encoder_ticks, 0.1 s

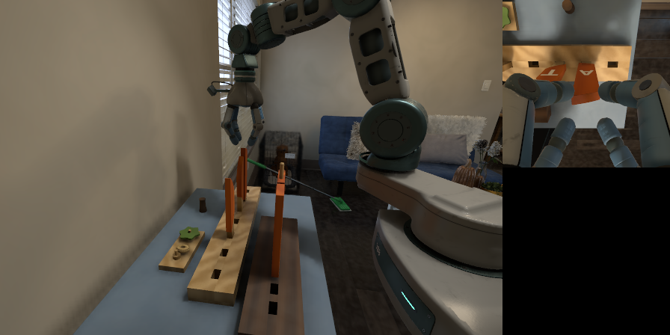R joints 65 -35 14 96 0 70 108, 462 -341 239, 0 0 -100, -74 -68 0, 44, tips 0 -31 158, 31 0 158, 0 32 158, -32 0 158. Torso joints 589. Base. Camera 374 371 405, 9 -94 -34, -100 -10 1
2784,1654,2212,3136,2045,2843,3273,44,0,-31,158,31,0,158,0,32,158,-32,0,158,589,0,0,2048

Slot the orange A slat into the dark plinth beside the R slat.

2794,1638,2213,3136,2048,2840,3276,44,0,-31,158,31,0,158,0,31,158,-32,0,158,589,0,0,2048
